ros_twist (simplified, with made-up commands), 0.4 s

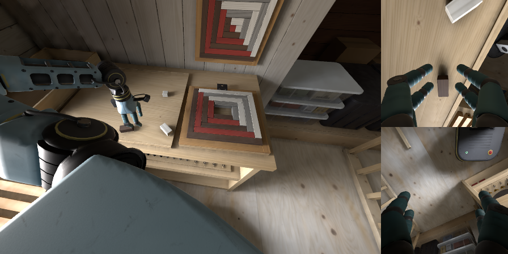R 309 -350 210, 0 0 -100, 0 100 0, 112, tips 19 -66 131, 19 66 131, -19 66 131, -19 -66 131. L 251 462 83, 1 0 -100, -68 -73 0, 40, tips 18 28 131, 19 -28 131, -19 -28 131, -19 28 131. Base. Head 38 55. Camera 110 47 552, 45 35 -82, 61 -79 0

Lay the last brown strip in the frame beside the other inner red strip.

right_twist: {linear: {x: 0.000, y: 0.000, z: 0.000}, angular: {x: 0.00, y: 0.00, z: 0.00}}
right_gripper: {position: 0.112}
right_thumb: {thumb_x: 0.000, thumb_y: 0.000, thumb_z: 0.000}
right_index: {index_x: 0.000, index_y: 0.000, index_z: 0.000}
right_middle: {middle_x: 0.000, middle_y: 0.000, middle_z: 0.000}
right_ring: {ring_x: 0.000, ring_y: 0.000, ring_z: 0.000}
left_twist: {linear: {x: -0.070, y: 0.068, z: -0.004}, angular: {x: 0.00, y: 0.00, z: 0.05}}
left_gripper: {position: 0.040}
left_thumb: {thumb_x: 0.000, thumb_y: 0.000, thumb_z: 0.000}
left_index: {index_x: 0.000, index_y: 0.000, index_z: 0.000}
left_middle: {middle_x: 0.000, middle_y: 0.000, middle_z: 0.000}
left_ring: {ring_x: 0.000, ring_y: 0.000, ring_z: 0.000}
cmd_vel: {linear: {x: 0.000, y: 0.000}, angular: {z: 0.000}}
head: {pan: 0.00, tilt: 0.00}
